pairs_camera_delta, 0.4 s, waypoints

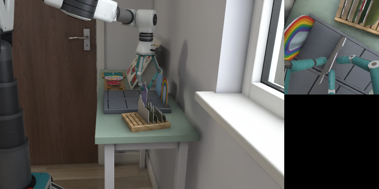R 9 -33 1240, -3 95 30, -99 0 -13, 23, tips 0 -18 199, 16 9 199, -16 9 199. Camera 1234, 3 -95 -30

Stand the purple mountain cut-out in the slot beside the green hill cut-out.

position x=+0 y=+0 z=+0 grip=-14 thumb thumb_x=+0 thumb_y=+7 thumb_z=+0 index index_x=-7 index_y=-3 index_z=+0 middle middle_x=+7 middle_y=-5 middle_z=+0
